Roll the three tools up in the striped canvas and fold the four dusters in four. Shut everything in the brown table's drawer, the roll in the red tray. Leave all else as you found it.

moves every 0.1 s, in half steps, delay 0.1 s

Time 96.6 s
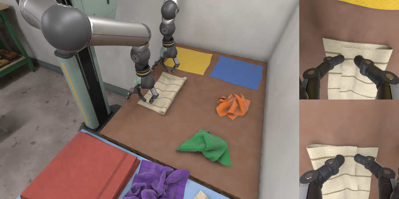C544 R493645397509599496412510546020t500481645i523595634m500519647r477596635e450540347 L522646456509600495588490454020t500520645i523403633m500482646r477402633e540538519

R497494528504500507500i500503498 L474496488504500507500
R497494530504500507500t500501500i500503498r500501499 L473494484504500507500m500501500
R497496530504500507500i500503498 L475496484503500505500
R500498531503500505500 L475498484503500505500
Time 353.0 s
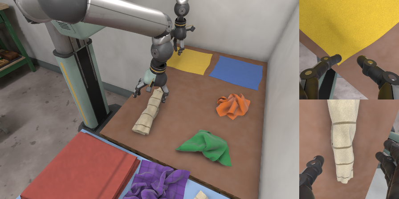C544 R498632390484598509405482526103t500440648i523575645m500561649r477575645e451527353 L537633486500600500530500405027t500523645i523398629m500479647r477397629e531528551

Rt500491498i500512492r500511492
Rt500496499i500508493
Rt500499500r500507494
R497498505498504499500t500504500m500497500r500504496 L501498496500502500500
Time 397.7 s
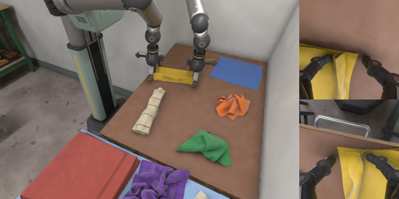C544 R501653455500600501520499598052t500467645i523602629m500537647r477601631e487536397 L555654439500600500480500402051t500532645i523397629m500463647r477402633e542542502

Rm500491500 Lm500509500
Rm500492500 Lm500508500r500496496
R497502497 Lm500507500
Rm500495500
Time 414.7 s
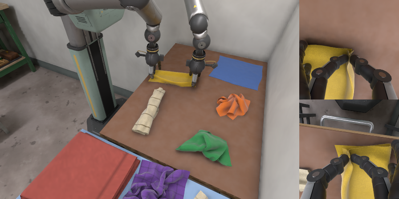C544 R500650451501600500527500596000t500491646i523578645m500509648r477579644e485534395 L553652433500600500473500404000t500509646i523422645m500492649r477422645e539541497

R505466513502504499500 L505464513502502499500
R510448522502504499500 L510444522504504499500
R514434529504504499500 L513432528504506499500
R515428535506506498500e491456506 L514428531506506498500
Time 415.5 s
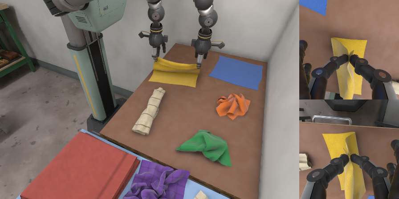C544 R506626463502600505533494594000t500491646i523578645m500509648r477578645e483521397 L559627443502600505467505406000t500509646i523422645m500492649r477422645e540525505

R521436542507506496500 L517436533508506498500
R521440542508506498500e496472517 L517438533508506498500
R524442543508506498500 L519438532507506496500
R525442547505506497500 L519440534507506496500
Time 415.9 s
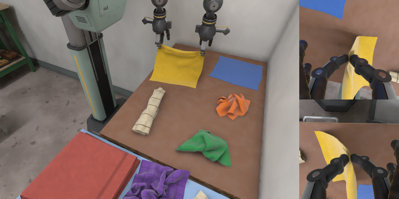C544 R511612472505599511537489592000t500491646i523578645m500509648r477578645e482514401 L563614451504599510463510408000t500509646i523422645m500492649r477422645e539516510

R527444549505506497500 L520444536508506498500
R528448551507506496500 L520448538508506498500
R529454555507506496500 L523454542508506498500e486468510
R532460558507506496500 L525458547507506496500
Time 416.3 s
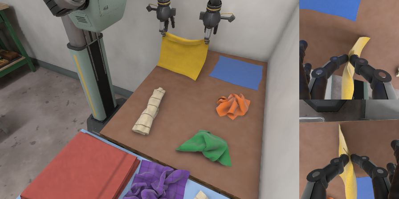C544 R518601483507599515541483590000t500491646i523578645m500509648r477578645e482510406 L569602459507599515459516410000t500509646i523422645m500492649r477422645e536508514

R532468560509506496500 L526466551509506496500
R533474564509504496500e511496543 L529472555509504496500
R533478562507504496500 L531478554507504496500
R527484549505504497500 L522484546505504497500
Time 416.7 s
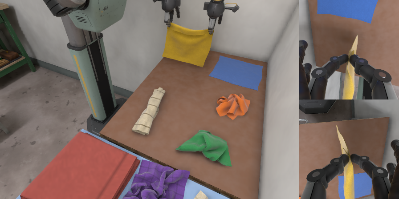C544 R525594497510597520544477587000t500491646i523578645m500509648r477578645e485508416 L575595470510597520456522413000t500509646i523422645m500492649r477422645e534502518

R518490537505502497500 L515490533506502498500
R506496517 L506494515
hold
hold
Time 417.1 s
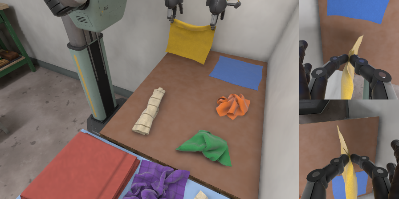C544 R529593504512597523545474586000t500491646i523578645m500509648r477578645e486508422 L579594477511597523455525414000t500509646i523422645m500492649r477422645e534500522

hold
hold
hold
hold
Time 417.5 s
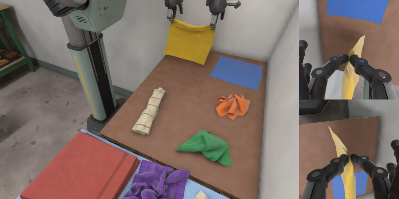C544 R529593503512597523545474586000t500491646i523578645m500509648r477578645e486508422 L578594476511597523455525414000t500509646i523422645m500492649r477422645e534500522

hold
hold
hold
hold
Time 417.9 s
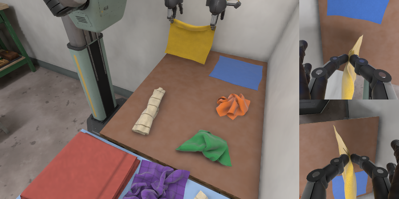C544 R529593503512597523545474586000t500491646i523578645m500509648r477578645e486508422 L578594476511597523455525414000t500509646i523422645m500492649r477422645e534500522

hold
hold
hold
hold
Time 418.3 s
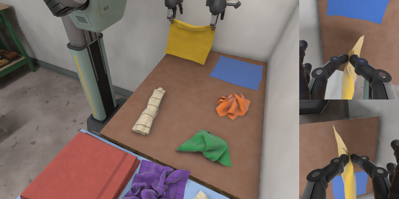C544 R529593503512597523545474586000t500491646i523578645m500509648r477578645e486508422 L578594476511597523455525414000t500509646i523422645m500492649r477422645e534500522

hold
hold
hold
R491502490498500501500 L491504490498500501500
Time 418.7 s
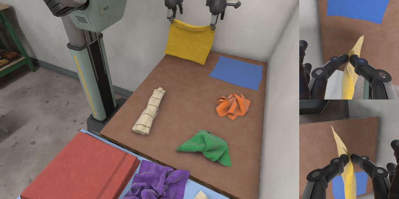C544 R529593503512597523545474586000t500491646i523578645m500509648r477578645e486508422 L578594476511597523455525414000t500509646i523422645m500492649r477422645e534500522

R486510479 L487510481496500501500
R481518468497500503500 L482518470496500501500
R477524460495500503500 L477524460496500501500
R477526458495500503500 L474528457495500503500
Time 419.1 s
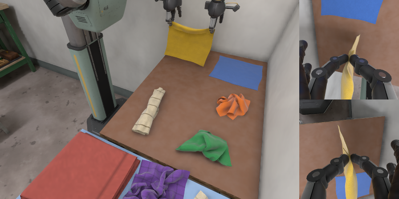C544 R526596498511597521545477586000t500491646i523578645m500509648r477578645e486509419 L576597471510597520455523414000t500509646i523422645m500492649r477422645e535502520

R475528459495500503500 L475528459493500504500
R475530461494500502500e496506478 L476530463494500502500
R476532463494500502500 L478530462494500502500
R476532465495500503500 L478532464495500503500
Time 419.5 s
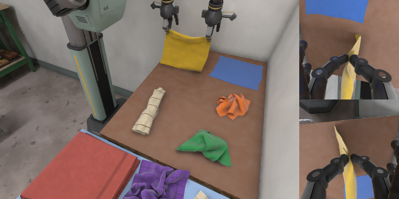C544 R522603489509598517545481587000t500491646i523578645m500509648r477578645e485511413 L571604462508598516455518413000t500509646i523422645m500492649r477422645e536506516

R478534462495500503500 L478534464495500503500
R478536464495500503500 L478536464494502502500
R479536466495500503500 L479536466494500502500
R479538466494500502500 L479538468494500502500
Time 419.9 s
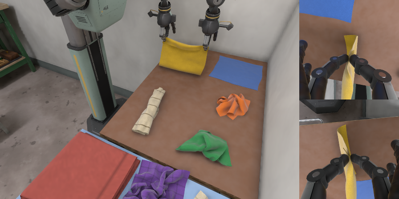C544 R517611481506599513546486588000t500491646i523578645m500509648r477578645e485514409 L567612454506599512454514412000t500509646i523422645m500492649r477422645e537511511

R479538468496500501500 L479538468496500501500
R481538468496500501500e498514484 L481538466496500501500
R481536466495500503500 L481538466494500502500
R479536466495500503500 L479536468495500503500
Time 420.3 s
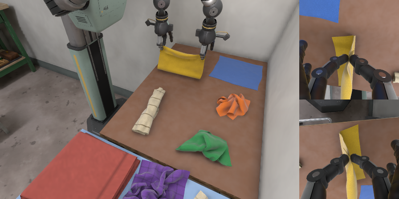C544 R513620474505599509546489588000t500491646i523578645m500509648r477578645e485517405 L563621446505599509454510412000t500509646i523422645m500492649r477422645e538518506

R479536466496500501500 L479534468495500503500
R478536464496500501500 L478536464494500502500
R478534464495500503500 L478534464496500501500
R476534465495500503500 L478534464496500501500
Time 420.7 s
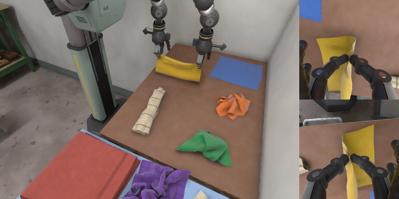C544 R509628466504600506546493588000t500491646i523578645m500509648r477578645e485521401 L559629439503600506454506411000t500509646i523422645m500492649r477422645e538524501

R478532464496500501500 L478532464494500502500
R478530462496500501500 L478530462494500502500
R476530463495500503500e493510481 L476530463494500502500
R475532461e494514483 L476532463494500502500
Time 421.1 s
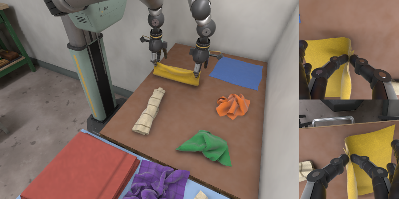C544 R505635457502600503546497589000t500491646i523578645m500509648r477578645e484525396 L554636430501600502454503411000t500509646i523422645m500492649r477422645e536530495

R478530462496500501500e493518479 L480530464
R478530462496500501500e490516476 L478530462496502501500
R478532464 L478532464
R486538479498500501500 L486538479498500501500
